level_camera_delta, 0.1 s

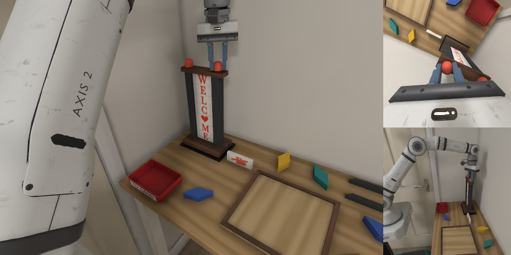R 63 198 646, -1 100 0, -99 -1 12, 26. Base. Camera 526, -5 54 84, 100 8 0

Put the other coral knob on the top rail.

R500501500500505500515 B500500500
